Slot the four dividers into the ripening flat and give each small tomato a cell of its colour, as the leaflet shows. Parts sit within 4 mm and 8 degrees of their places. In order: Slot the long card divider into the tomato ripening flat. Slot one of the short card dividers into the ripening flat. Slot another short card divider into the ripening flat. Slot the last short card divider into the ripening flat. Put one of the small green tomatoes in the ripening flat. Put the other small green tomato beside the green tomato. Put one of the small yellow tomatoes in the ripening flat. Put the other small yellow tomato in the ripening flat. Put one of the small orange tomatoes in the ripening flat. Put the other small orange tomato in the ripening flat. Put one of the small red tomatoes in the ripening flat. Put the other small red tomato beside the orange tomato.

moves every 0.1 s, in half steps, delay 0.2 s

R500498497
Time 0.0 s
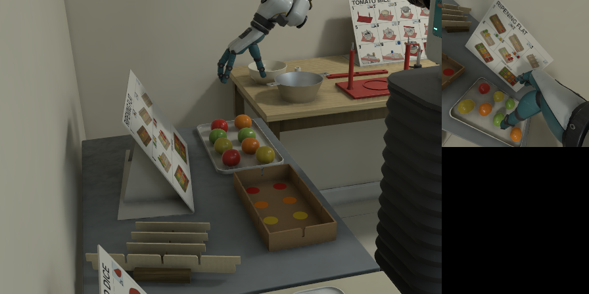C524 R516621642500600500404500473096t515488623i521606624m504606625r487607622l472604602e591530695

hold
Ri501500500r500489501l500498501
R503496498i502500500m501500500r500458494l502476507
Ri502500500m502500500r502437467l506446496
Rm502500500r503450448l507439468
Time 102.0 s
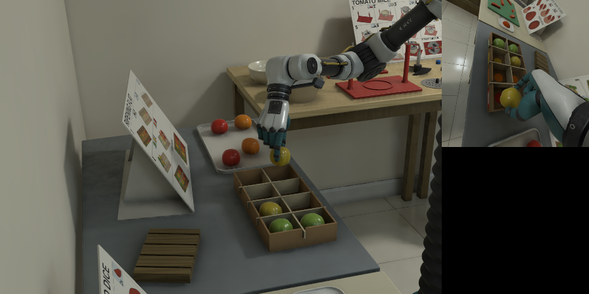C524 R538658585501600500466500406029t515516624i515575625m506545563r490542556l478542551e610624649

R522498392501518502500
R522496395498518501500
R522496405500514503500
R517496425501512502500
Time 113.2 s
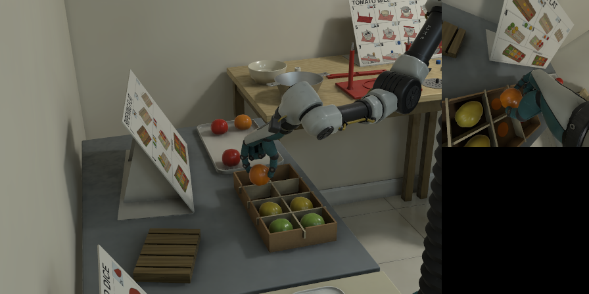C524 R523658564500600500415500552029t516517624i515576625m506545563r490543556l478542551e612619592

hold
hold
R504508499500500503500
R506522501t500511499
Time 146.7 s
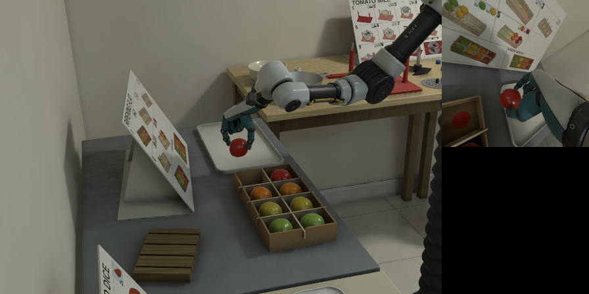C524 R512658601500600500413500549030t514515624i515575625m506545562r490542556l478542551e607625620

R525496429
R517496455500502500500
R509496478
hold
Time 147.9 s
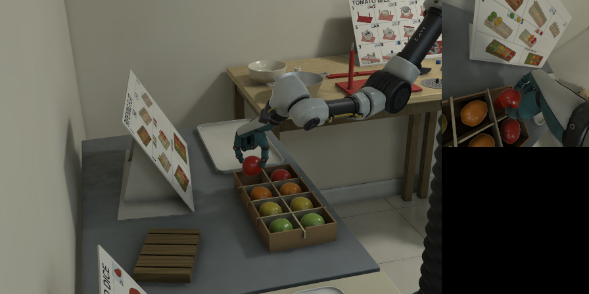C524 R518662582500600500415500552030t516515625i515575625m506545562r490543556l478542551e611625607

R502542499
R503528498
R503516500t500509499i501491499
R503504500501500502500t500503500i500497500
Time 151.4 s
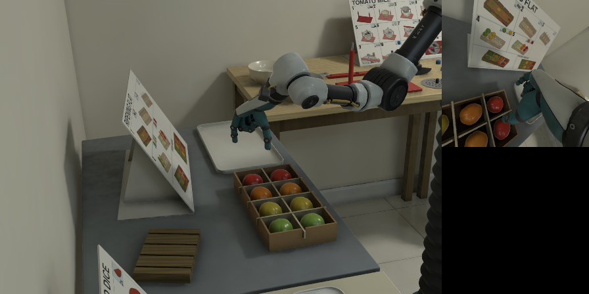C524 R518646582500600500415500552055t515499625i515594626m506543574r490540566l479539560e608622605

hold
hold
hold
hold
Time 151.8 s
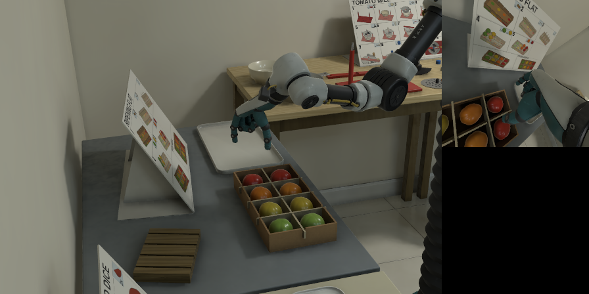C524 R518646582500600500415500552055t515499625i515594626m506543574r490540566l479539560e608622605

done
